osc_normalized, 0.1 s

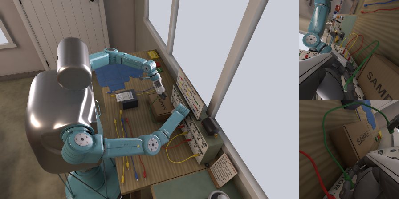R 633 -1 818, 37 -14 -92, -6 98 -17, 2, tips 20 35 105, 19 59 109, 7 45 63. L 569 149 914, 44 1 -90, -2 100 0, 2, tips 17 -34 106, 18 -57 107, 7 -45 63. Base. Camera 208 -641 1800, 22 65 -73, 96 -29 3

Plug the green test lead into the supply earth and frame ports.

[-0.015, 0.005, 0.014, 0.000, 0.000, 0.000, 0.90, 0.000, -0.011, 0.007, -0.008, 0.012, -0.002, 0.000, 0.000, 0.000, 0.000, 0.000, 0.000, 0.000, 0.000, 0.000, 1.00, 0.000, 0.000, 0.000, 0.000, 0.000, 0.000, 0.000, 0.000, 0.000, 0.000, 0.000, 0.000]
